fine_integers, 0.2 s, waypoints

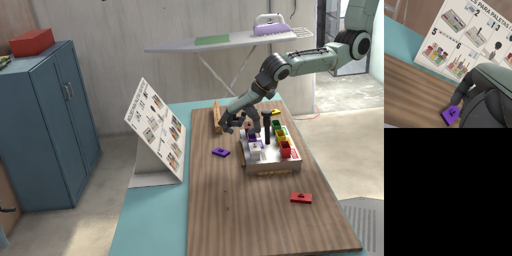R 472 408 126, 0 3 -100, 99 14 1, 30, tips 22 23 128, 22 90 130, 8 53 89, -13 48 79. Base. Camera 102 1487 724, 41 -80 -44, -91 -40 -12
47193,40751,12581,-20524,-23542,-361,2969,2214,2259,12838,2191,8989,13049,797,5288,8918,-1340,4843,7934,0,0,0

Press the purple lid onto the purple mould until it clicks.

50563,39365,11975,-22350,-21901,-260,2952,2208,2270,12831,2150,9064,12981,798,5294,8937,-1338,4844,7893,-1,-1,3
